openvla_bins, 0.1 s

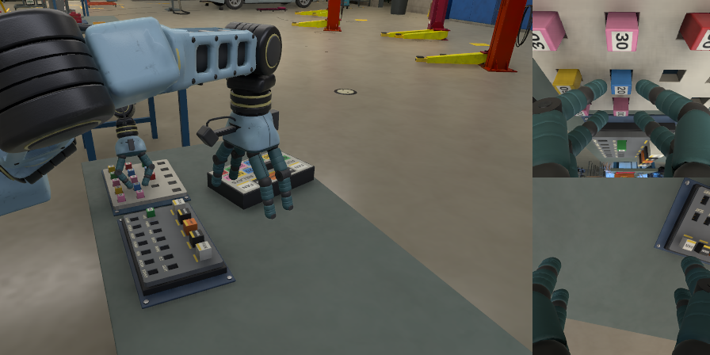R -26 20 673, -2 89 45, -68 -35 64, 112, tips 19 -66 131, 19 66 131, -19 66 131, -19 -66 131. L -372 16 1208, 18 98 4, 90 -18 39, 26, tips 19 21 131, 19 -21 131, -19 -21 131, -19 21 131. Base. Camera 599, 2 -89 -46

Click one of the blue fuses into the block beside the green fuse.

128 128 128 128 128 128 255 128 128 128 128 128 128 128 128 128 128 128 128 128 128 128 128 128 128 58 128 126 128 128 129 128 128 130 128 128 126 128 128 128 128
